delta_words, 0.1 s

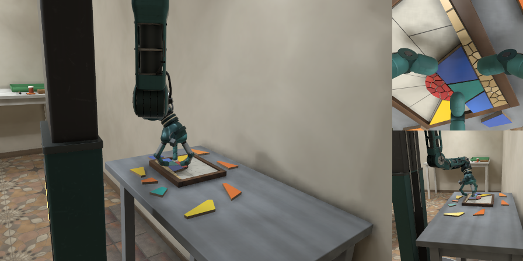R -62 386 996, 5 100 8, -89 1 46, 48, tips 0 -32 137, 28 16 136, -28 16 137. Base. Camera 1230, 1 25 97, 100 -4 0

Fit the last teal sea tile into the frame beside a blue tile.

R left 9 up 18 near 33 tipaway 9 ccw 6 tipright 3 open 1t500500500i500500500m500500500 B500500500
